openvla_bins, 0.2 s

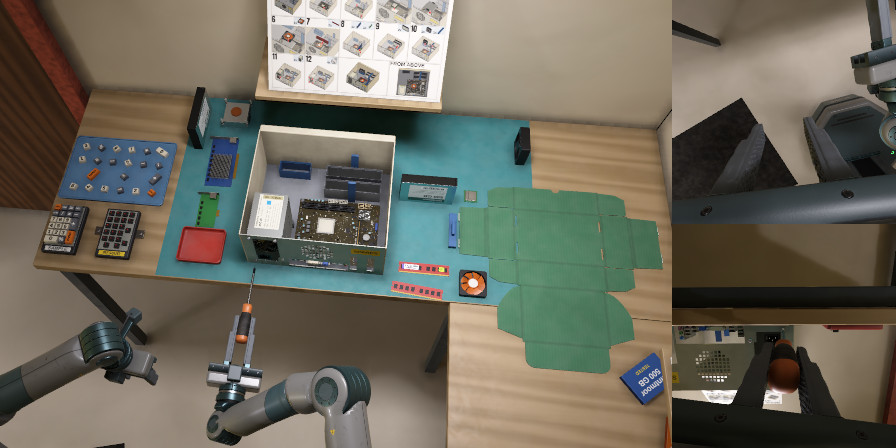R -229 247 1596, 10 -87 48, -98 -16 -8, 29. L -444 346 1445, 1 45 89, 97 20 -11, 50. Base. Camera 2401, -1 -45 -89

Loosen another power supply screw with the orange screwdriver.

128 122 130 133 87 149 40 128 128 128 128 128 128 100 128 128 128
